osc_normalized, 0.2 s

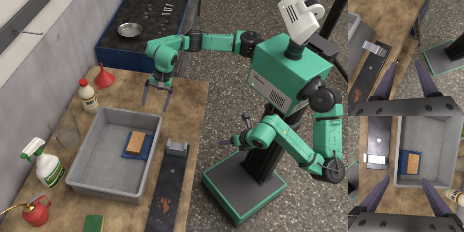R 558 -211 242, 30 4 -95, 70 -69 19, 79. L 378 55 162, 1 -56 -83, -95 25 -18, 46. Camera 933 463 1116, -37 -52 -77, -83 56 2

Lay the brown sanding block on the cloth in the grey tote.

done
